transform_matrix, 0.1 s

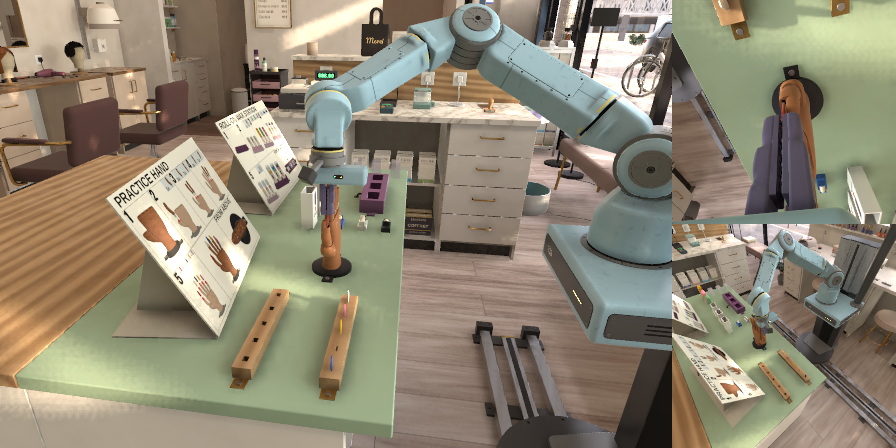R 647 43 179, 0 9 -100, 100 0 0, 1. Base. Camera 495 876 514, 14 -91 -40, -99 -16 0
matrix: -0.004 1.000 -0.004 0.647 0.996 0.005 0.088 0.043 0.088 -0.003 -0.996 0.179; gripper: 0.001
base: 0.000 0.000 0.000

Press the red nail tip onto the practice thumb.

matrix: -0.004 1.000 -0.004 0.647 0.996 0.004 0.088 0.043 0.088 -0.003 -0.996 0.175; gripper: 0.000
